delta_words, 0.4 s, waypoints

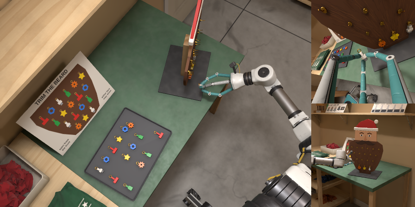R 180 1287 607, -87 49 5, 47 81 34, 15, tips 0 -12 199, 15 8 199, -10 7 199. Base. Camera 1415, -3 93 38, 100 3 0

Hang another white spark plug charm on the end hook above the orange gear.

R left 5 up 7 away 50 tipaway 10 cw 4 tipleft 4 close 15t501505499i488491495m505501499 B500500500
